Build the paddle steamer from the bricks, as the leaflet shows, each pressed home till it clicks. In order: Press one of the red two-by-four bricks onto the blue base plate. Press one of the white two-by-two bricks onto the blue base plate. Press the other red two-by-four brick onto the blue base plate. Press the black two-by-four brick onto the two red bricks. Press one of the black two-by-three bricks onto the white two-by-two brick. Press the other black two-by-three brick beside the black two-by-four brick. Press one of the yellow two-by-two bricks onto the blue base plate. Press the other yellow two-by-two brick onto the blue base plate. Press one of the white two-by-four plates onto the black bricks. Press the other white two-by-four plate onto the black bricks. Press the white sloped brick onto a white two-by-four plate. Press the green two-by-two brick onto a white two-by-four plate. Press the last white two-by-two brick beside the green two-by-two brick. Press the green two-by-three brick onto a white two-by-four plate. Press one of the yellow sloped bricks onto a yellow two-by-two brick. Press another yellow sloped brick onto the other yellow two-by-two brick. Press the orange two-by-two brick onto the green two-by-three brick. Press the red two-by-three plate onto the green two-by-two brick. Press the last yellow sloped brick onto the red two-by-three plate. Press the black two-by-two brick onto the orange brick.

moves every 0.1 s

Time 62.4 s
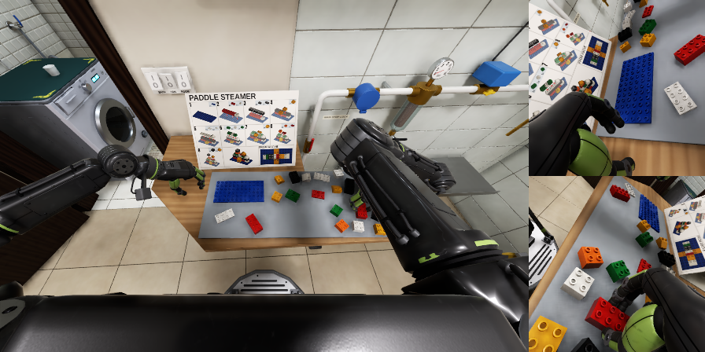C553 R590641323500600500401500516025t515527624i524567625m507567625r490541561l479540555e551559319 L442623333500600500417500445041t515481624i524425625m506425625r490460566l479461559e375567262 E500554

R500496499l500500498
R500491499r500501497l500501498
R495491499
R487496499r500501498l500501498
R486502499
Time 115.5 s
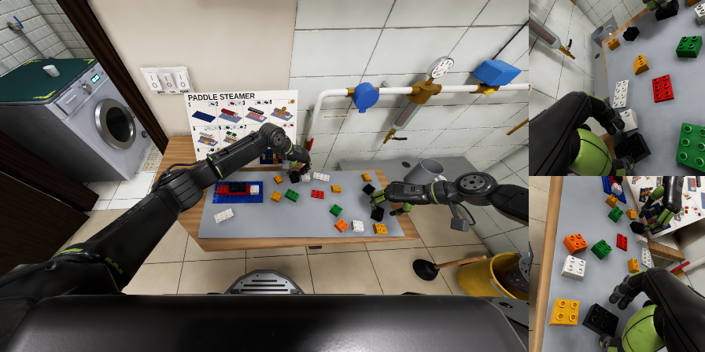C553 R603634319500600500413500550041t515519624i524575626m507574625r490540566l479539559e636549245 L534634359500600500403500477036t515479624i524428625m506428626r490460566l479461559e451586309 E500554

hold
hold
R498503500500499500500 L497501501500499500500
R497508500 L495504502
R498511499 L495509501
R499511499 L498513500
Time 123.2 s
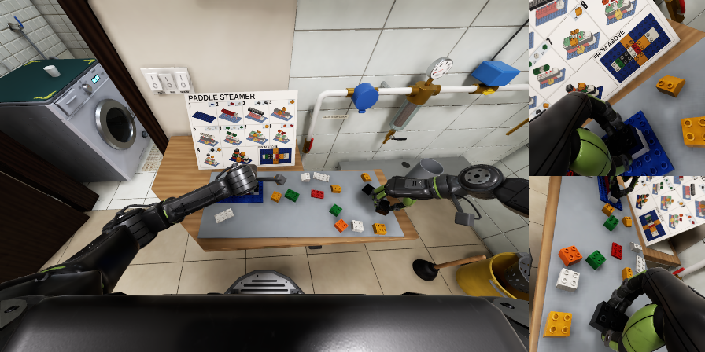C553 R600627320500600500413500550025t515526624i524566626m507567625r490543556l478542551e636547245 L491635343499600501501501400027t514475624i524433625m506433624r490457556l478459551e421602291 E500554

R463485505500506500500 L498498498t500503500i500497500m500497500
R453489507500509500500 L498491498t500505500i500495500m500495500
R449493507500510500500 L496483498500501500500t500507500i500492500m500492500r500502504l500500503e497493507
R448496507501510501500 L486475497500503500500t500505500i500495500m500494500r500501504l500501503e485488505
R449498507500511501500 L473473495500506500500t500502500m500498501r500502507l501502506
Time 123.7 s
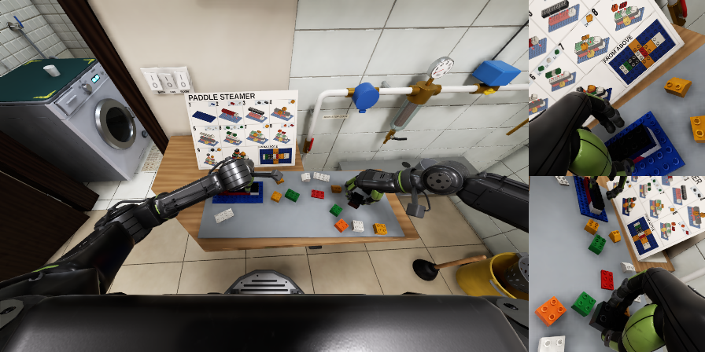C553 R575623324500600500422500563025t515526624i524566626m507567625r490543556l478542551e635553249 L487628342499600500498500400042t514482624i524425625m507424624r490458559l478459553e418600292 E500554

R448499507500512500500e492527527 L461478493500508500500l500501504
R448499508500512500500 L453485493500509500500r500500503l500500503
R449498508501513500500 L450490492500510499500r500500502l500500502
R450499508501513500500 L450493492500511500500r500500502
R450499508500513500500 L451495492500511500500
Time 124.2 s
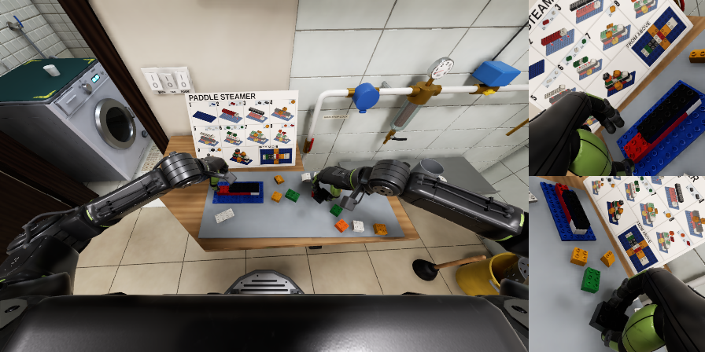C553 R548623328500600500438500579025t515526624i524566626m507567625r490543556l478542551e628571266 L463622338499600501479501402042t514482624i524425625m507425625r490459565l478460558e394589280 E500554

R450499507500513500500 L451497492499511500500r500500502l501500501
R450499507500513500500 L451498492499511500500
R450499507501513500500 L450498492500511500500
R450499508501513500500i498482494m499484493e450527537 L450499492500511500500l500500501
R451499507500513500500 L451499492500510500500
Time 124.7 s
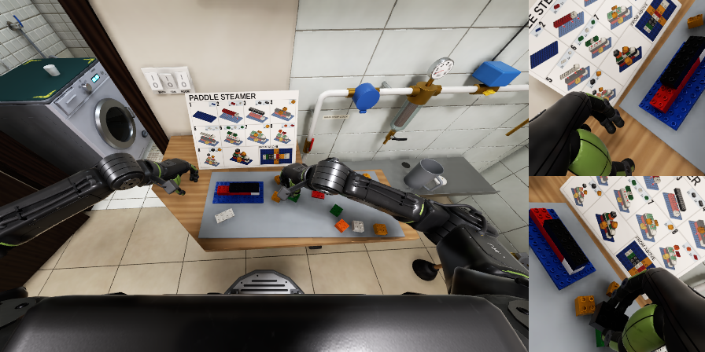C553 R521623333500600500459500591025t515526624i524566626m507567625r490543556l478542551e606590287 L436621334499600500460500408042t514482624i524425625m507425625r490459566l479460559e374569260 E500554

R451499507500513500500 L454499492500508500500
R451499507500512501500 L460500493500507500500
R451499507501511501500 L473503495
R451498507501511500500 L485505497500502500500
R451499507500511500500e440501516 L494503498
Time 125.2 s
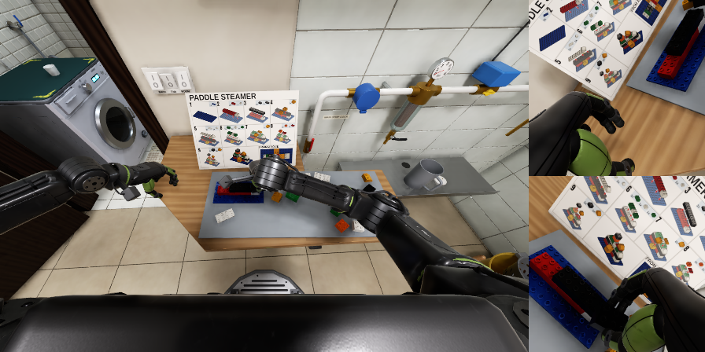C553 R494623337500600500481500598025t515526624i525566626m507567625r490543556l478542551e575597299 L420623332500600500452500412042t514482624i524425625m507425625r490459566l479460560e370555249 E500554

R450499507500511500500e441497512
R450499507501510500500e442493509
R450499506500509500500e447482511
R454500506500507501500e454474513
R461502506501505501500e462474510
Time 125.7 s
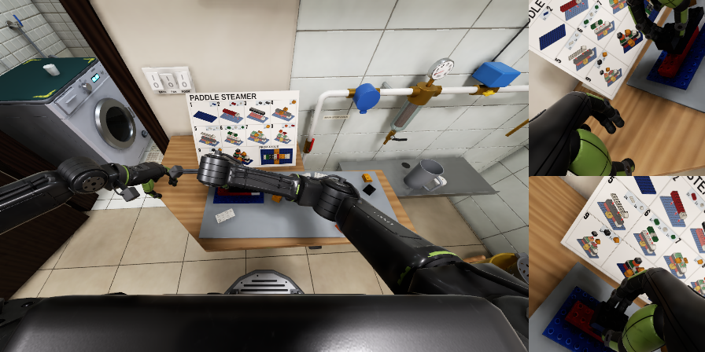C553 R470624341500600500496500600025t515526624i525566626m507567625r490543556l478542551e546590306 L420623332500600500452500412042t514482624i524425625m507425625r490459566l479460560e370555249 E500554

R476507504501503501500e476481507
R491509501e491489505
R499507499e498495503
R502502499500500500500t505534486
hold
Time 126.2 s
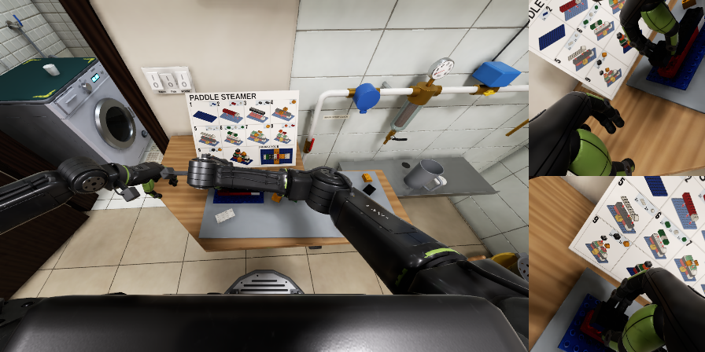C553 R463627342500600500499500600025t515526624i525566626m507567625r490543556l478542551e540585308 L421623332499600500452500412042t514482624i524425625m507425625r490459566l479460560e370555249 E500554

hold
hold
hold
R502499499 L502499499
R503499499 L503499499
L503499499
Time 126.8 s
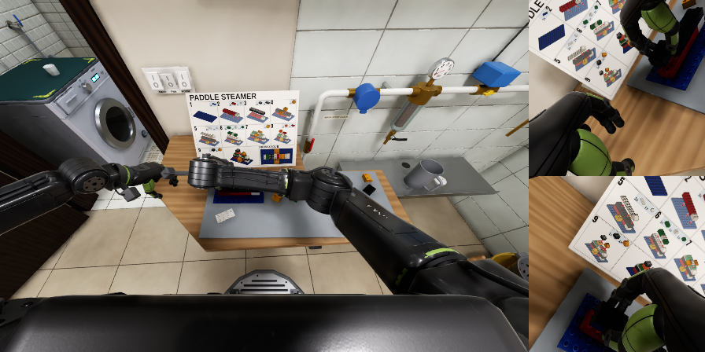C553 R463627342500600500499500600025t515526624i525566626m507567625r490543556l478542551e541585308 L421623332500600500452500412042t514482624i524425625m507425625r490459566l479460560e370555249 E500554

L502499499
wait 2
R501502500500501500500
R501505501500502500500e497497501
R501507500e498495502
R501507499e500496502
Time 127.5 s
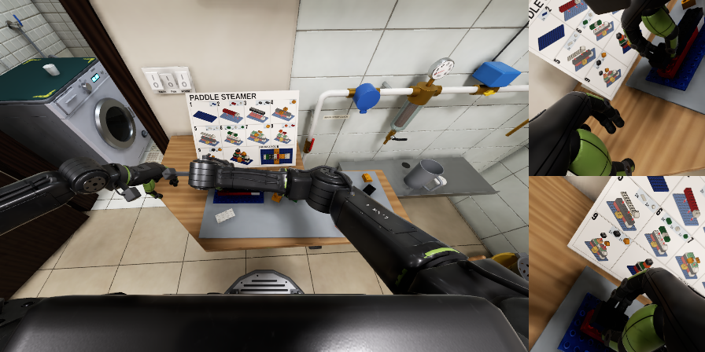C553 R463630342500600500501500600025t515526624i525566626m507567625r490543556l478542551e540584308 L421623332500600500452500412042t514482624i524425625m507425625r490459566l479460560e370555249 E500554

R503508499e501499501
R504507500
R503505500
R502504499
hold
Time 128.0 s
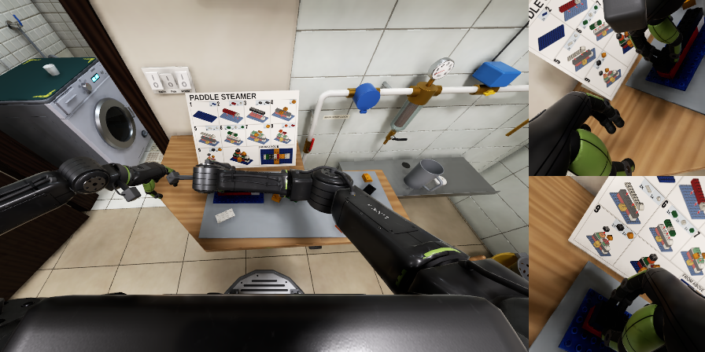C553 R464633343500600500501500600025t515526624i525566626m507567625r490543556l478542551e541584308 L421623332500600500452500412042t514482624i524425625m507425625r490459566l479460560e370555249 E500554

hold
hold
R502499499
R503499499
R502499500
R501499501
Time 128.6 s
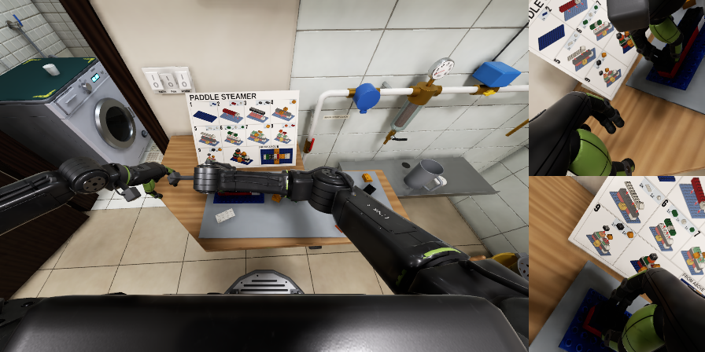C553 R465634343500600500501500600025t515526624i525566626m507567625r490543556l478542551e542585308 L421623332500600500452500412042t514482624i524425625m507425625r490459566l479460560e370555249 E500554

R500499499
R501500497
hold
R501501499
R501505499
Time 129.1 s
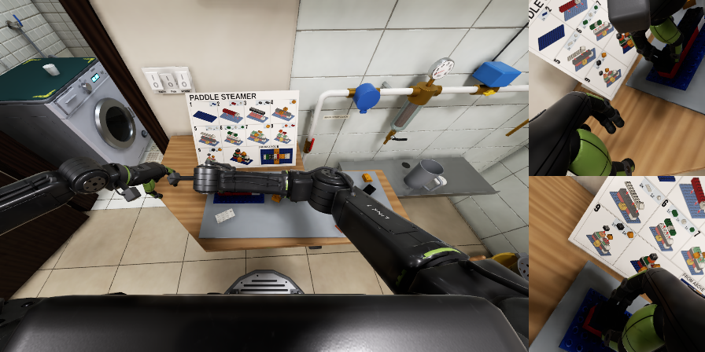C553 R464634343500600500501500600025t515526624i525566626m507567625r490543556l478542551e541585308 L421623332500600500452500412042t514482624i524425625m507425625r490459566l479460560e370555249 E500554

R501510499
R501514499
R501516499
R501515499t504534487m499485494
R502513499
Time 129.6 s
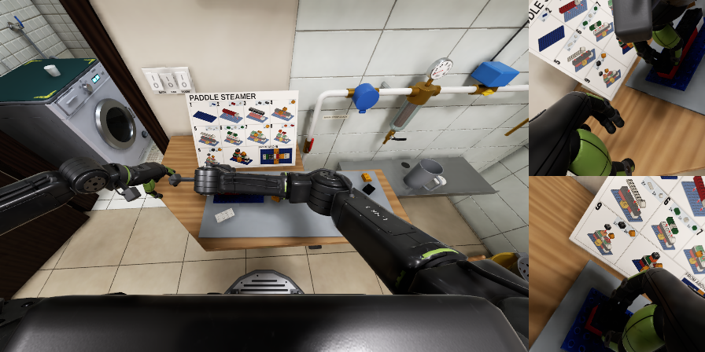C553 R464636344500600501501499600025t514525624i525565625m507566624r490543556l478542551e540586308 L421623332499600501452500412042t514482624i524425625m507425625r490459566l479460560e370555250 E500554

R502508498
R502503498
hold
R502503498
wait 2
R501502499t503526491i497486496m499489496
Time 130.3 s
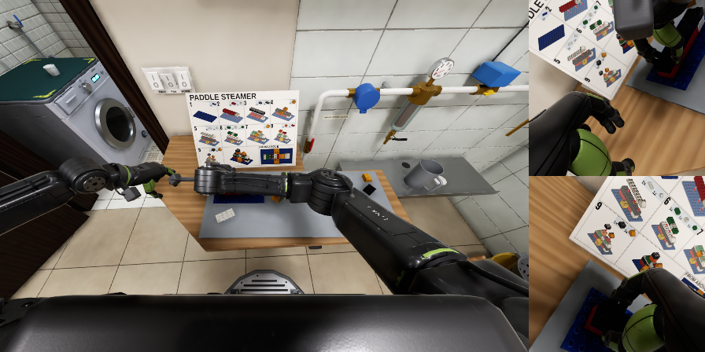C553 R464635343500600500501500600025t515525624i525566625m507566624r490543556l478542551e541586308 L421623332500600500452500412042t514482624i524425625m507425625r490459566l479460560e370555249 E500554

R501501499t501509498i499495499m499496499
R501500498t500499500i500501500m500501500
R501497498t500497500i501503500m500503500
R501490498t500496500i500505500m501505500
R503481498t500493500i500508500m500509501r500498504l500498504e502490506
R512476496500499501500t501495500i499506500m500506501r500499503l500499503e512482512
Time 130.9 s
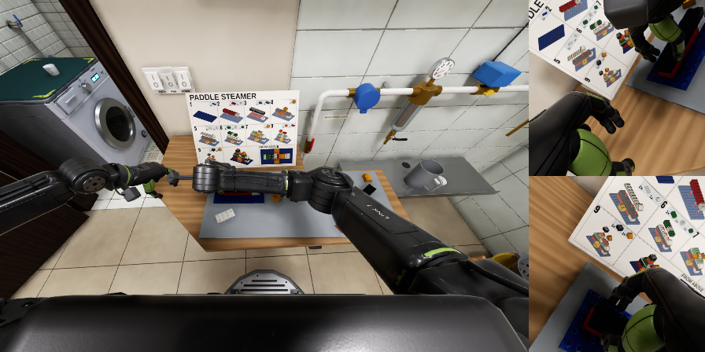C553 R465632342500600500501500600037t514520624i525572626m507572624r490543557l478541552e542584309 L421623332500600500452500412042t514482624i524425625m507425625r490459566l479460560e370555249 E500554

R523476494500498501500t501498500m499502501r500498507l501498506e525482514 L503498499
R536484490500494500500r500499504e540491510 L509495499
R546494487500489500500t500501500r500500504l501499504e553498504 L518493500
R550499486500487501500r500500502l500500502e560501498 L532494500
R550500486499486501500r500500502l500500502e560504491 L544497501501500501500
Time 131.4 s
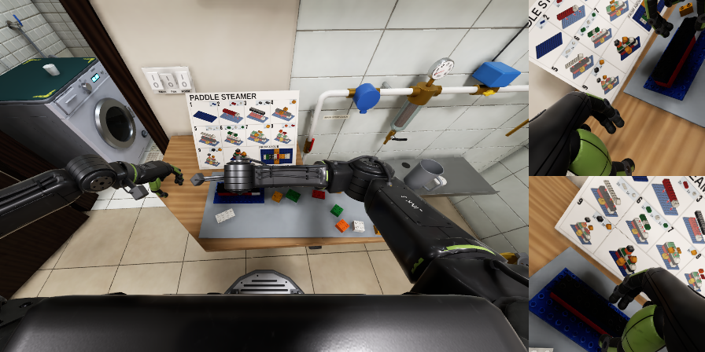C553 R484625337499600501487499599041t515518624i524575625m506575625r490541564l479539558e566579313 L428621332500600500452500412042t514482624i524425625m507425625r490459566l479460560e371559252 E500554

R548500487499485501500 L551499501501500502500e514534529
R548499487500485501500r500499501 L555499501
R548499487500485501500r500499501 L556499502501500502500
R547499486499484500500 L557499502
R547499487499483500500 L557499501501500502500
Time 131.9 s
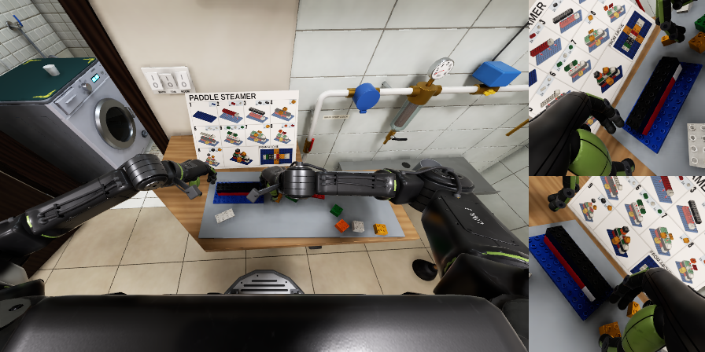C553 R509625330497600499459499591041t515519624i524575625m506575625r490540566l479539560e598577302 L457621333496600501452500412042t514482624i524425625m507425625r490459566l479460560e383580270 E500554

R547500487499483501500e554477466 L556499501502500502500
R547500487499484501500 L556500501
R547499487499484501500 L556501501501500502500
R547499487499483501500 L556503501501500502500
R546499487499482501500 L556504501501500502500e553514529
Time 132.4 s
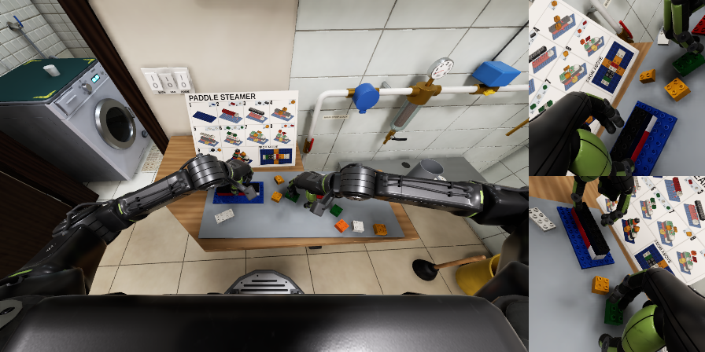C553 R534626323496600497433500574041t515519624i524575625m506574625r490540566l479539560e623564281 L487622335493600504452500412042t514482624i524425625m507425625r490459566l479460560e408595289 E500554

R546500487499482500500 L555507501e552510524
R546500488499483500500 L553511501501500501500e550510518
R545499488499483500500 L546517501501500501500
R545499487498483500500 L536521501501500501500
R545499486498483500500 L521520500
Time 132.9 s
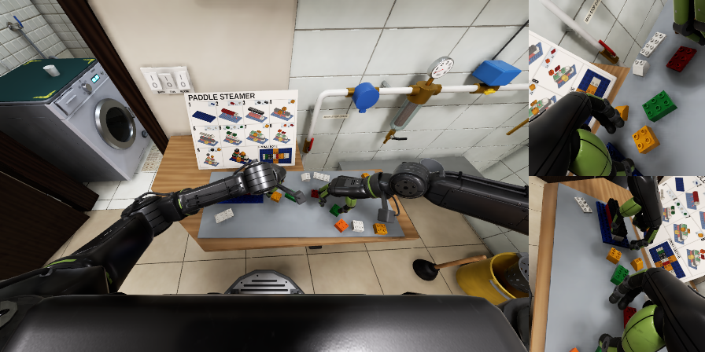C553 R559625317497600494413500550041t515519624i524575625m506574625r490540566l479539560e633553260 L512630336490599505452499412042t514482624i524425625m507425625r490459566l479460560e432599298 E500554

R545499486499483501500 L509516499
R544499486499484501500 L501508499
R545500486499484500500
R546503486499485500500 L499499500
R546506487499486500500
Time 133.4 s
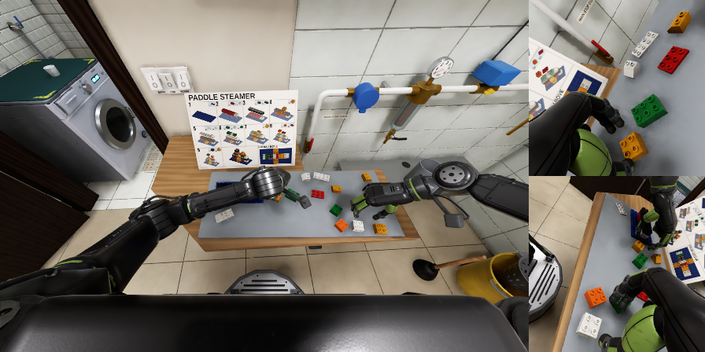C553 R585626310497600491403499523041t515519624i524575625m506574625r490540566l479539560e636549249 L515634336490599505452500412042t514482624i524425625m507425625r490459566l479460560e434601297 E500554

R542510488499488499500
R535515489499490499500
R522516493
R509513497500498499500
R502507498
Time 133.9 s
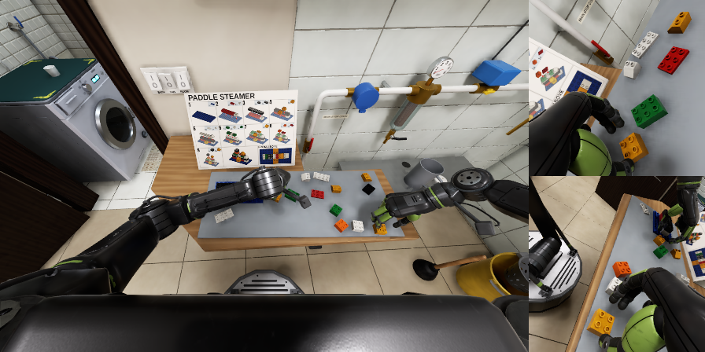C553 R600633306499599490400500510041t515519624i524575625m506574625r490540566l479539560e636550248 L515634336490599505452500412042t514482624i524425625m507425625r490459566l479460560e434601296 E500554

hold
R499499499500500500500
hold
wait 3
L498499499
R498499500 L497499499
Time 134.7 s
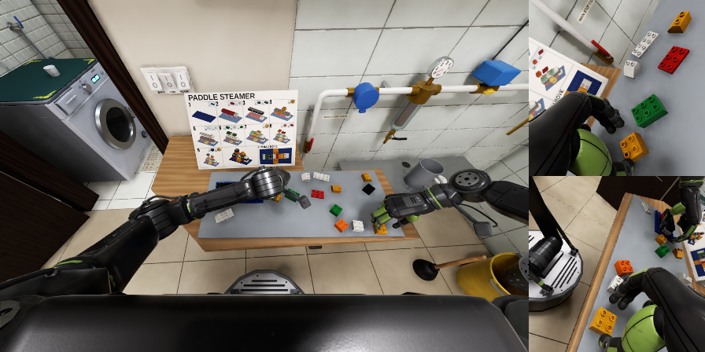C553 R600634306499599490400500509041t515519624i524575625m506574625r490540566l479539560e636550248 L515634336490599505452500412042t514482624i524425625m507425625r490459566l479460560e434601296 E500554

hold
R498499499
hold
hold
R499503499 L500503499
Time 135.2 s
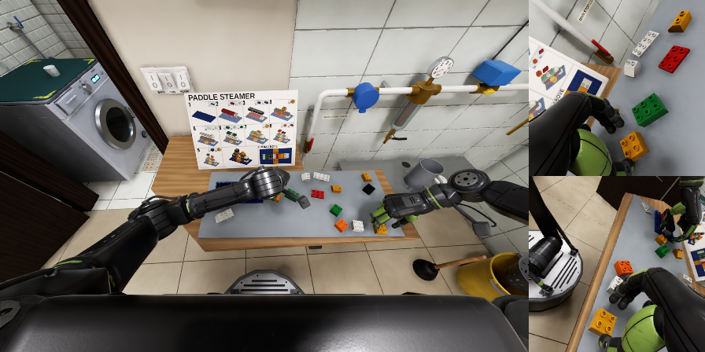C553 R600634306499599490400500509041t515519624i524575625m506574625r490540566l479539560e636550249 L515634336490599505452500412042t514482624i524425625m507425625r490459566l479460560e433601296 E500554

R498507499 L501507498
R498510500 L501510498
R498510500 L500510499
R498508499 L499509499
R499506499 L498507499
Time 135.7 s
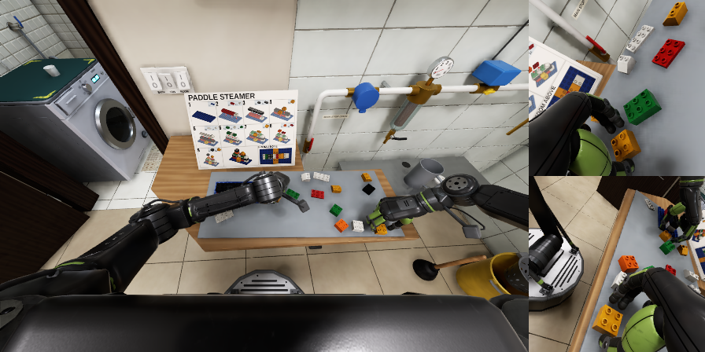C553 R599640306499599489400500509041t515519624i524575625m506574625r490540566l479539560e635552251 L515640336490599505452499412042t514482624i524425625m507425625r490459566l479460560e433603295 E500554

R500503499
hold
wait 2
Rt500511500i500488500m500488500 Lt501488500i500511500m500512500
hold
Rt500511500i500492500m500493500 Lt500489500i500511500m500508500
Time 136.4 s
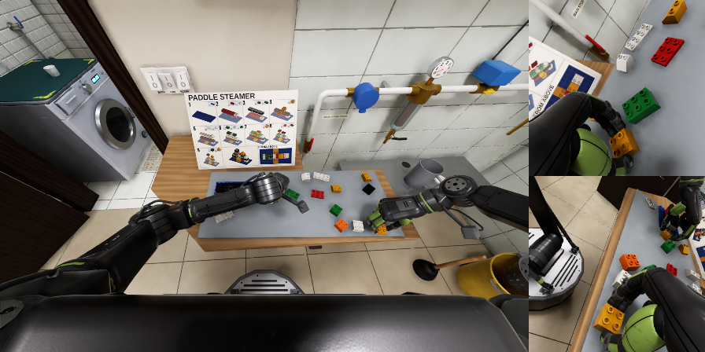C553 R600640306499599490400500509028t515524625i524568626m507567626r490540566l479539560e635552251 L515640336490599505452500412028t515475625i524432625m507432626r490459566l479460560e433603294 E500554

Rt500505499i499497499m500497499 Lt500495499i499501500m500503499
Rt501518495i498491497m499491496r500500498l500500498 Lt501482495i498507498m499509496r500500497l500500498
Rt503530489i497484495m499485493r500500497l501500497 Lt503470489i498513496m499515493
Rt504533487i498483494m499483492 Lt504467487i498516495m499517492r500500497l501500497
Rt504534487i498481494m499482493r500500497l501501497 Lt504466486i498518494m499519492r500500497
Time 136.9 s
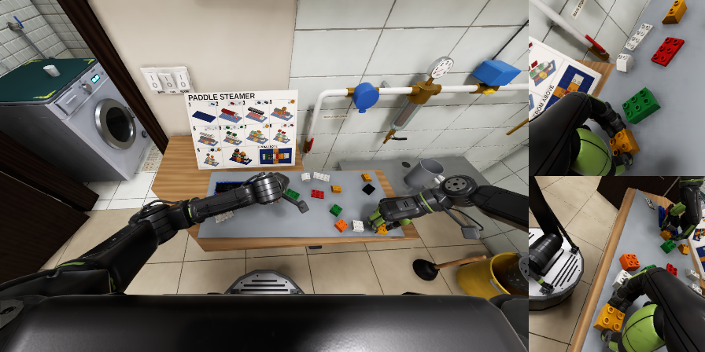C553 R600640306499599490400500509026t515526624i524567626m506566625r490540563l479539557e635552251 L515640336490599505452500412026t515474624i523433626m506433626r490459564l479460558e433603294 E500554

Rr500500497 Lr500500497l501499498
Rl500500498 Lt503467487r500500497l500500498
R499496499r500500497l500500498 L499495499500502500500r500500497l500500498
R499491499 L498489499500504500500
R499485501t503533487i497483494m500484492r500501497l500501498 L495481499501508500500r500499497l500499498
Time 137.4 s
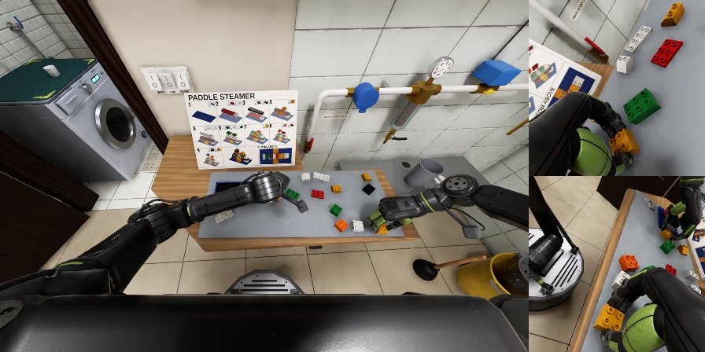C553 R600640306499599490400500509025t515525625i524566626m506566626r490540559l479540554e635551251 L515639336490599505451499413025t515474624i523433625m506434626r490460560l479460554e432602295 E500554

R499478503 L489475498500514500500
R498478509t503532488m500484493l500501498 L483474498500520500500e471479509
R498482519m499484493r499501499 L476477498500523500500r499499498l500499498
R499489525t504533487l500501499 L472482497499525500500
R499494523 L470487497499525500500
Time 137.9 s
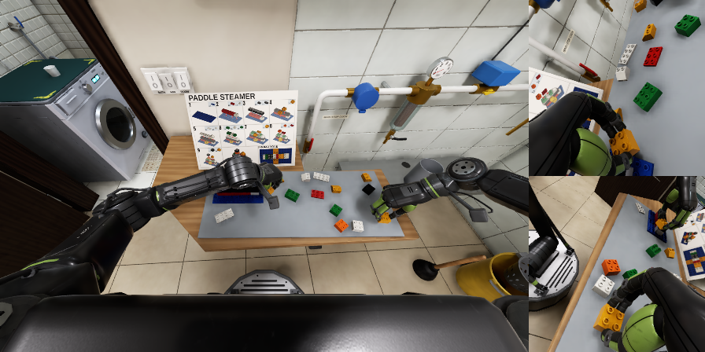C553 R600630314499599490400500509025t515525624i524566626m507566625r490541557l478541551e635552254 L505627335492599509422499437025t515474624i523433625m506434626r490458556l478458551e417592298 E500554

R499497515r500502499e498500514 L469489497499525500500
L468492496499526500500
L468494496500526500500
R499499498 L466496496500525500500
L466497497499522500500
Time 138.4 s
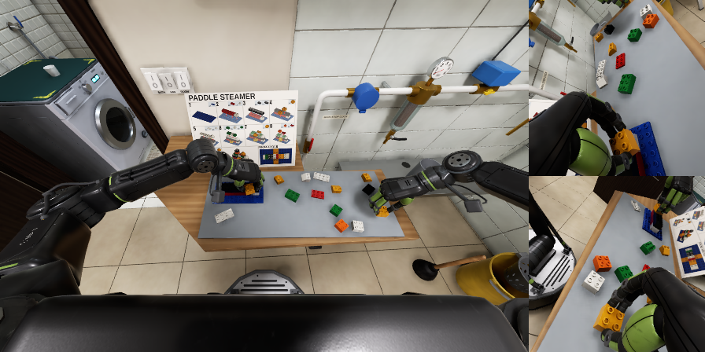C553 R600630317499599490400500509025t515526624i524566626m507566625r490543556l478542551e634552257 L490624334496599511403499475025t515474624i523433625m506434626r490458556l478458551e398581292 E500554

R499499500 L468500497499520500500
L476505498500515500500t502466486r500499500
L487510498500507500500
L495510498
hold
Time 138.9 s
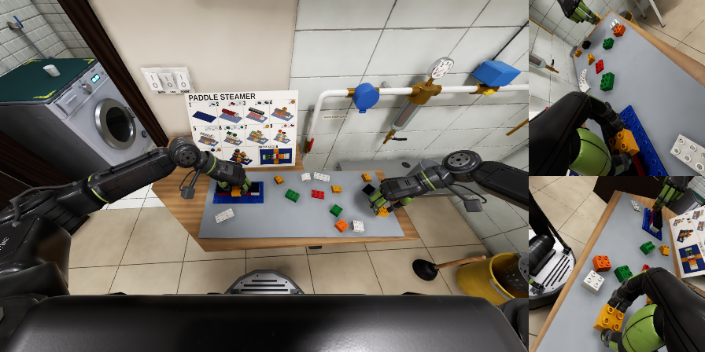C553 R600630318499599490400500509025t515526624i524566626m507566625r490543556l478542551e635552257 L478627333499599511400499500025t514473624i523433625m506433626r490457556l478458551e393579288 E500554

hold
hold
L499505498
L499512498500501500500
L499518498
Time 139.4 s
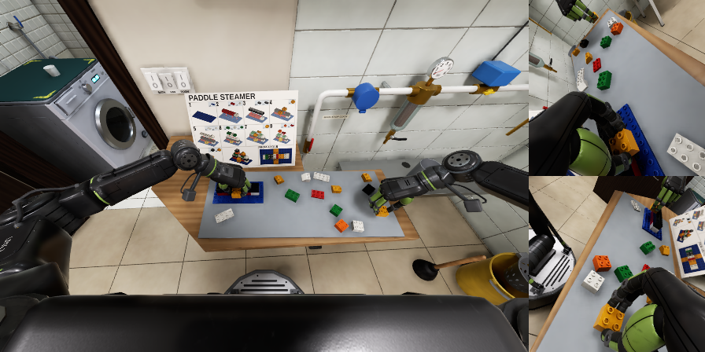C553 R600630318499599490400500509025t515526624i524566626m507566625r490543556l478542551e634552257 L478630333499599511400499501025t514473624i523433625m506433626r490457556l478458551e393580288 E500554

L499521499
L499517501
L499511502
L499507501
L499505500
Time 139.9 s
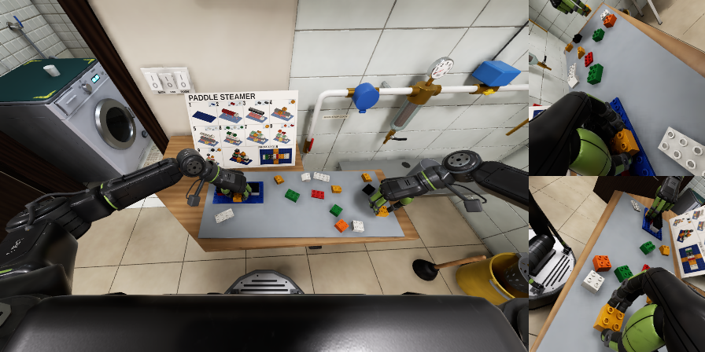C553 R600630318499599490400500509025t515526624i524566626m507566625r490543556l478542551e634552257 L478638333499599511400499501025t514473624i523433625m506433626r490457556l478458551e394583287 E500554

L500502499
hold
hold
L499503499
L499506499
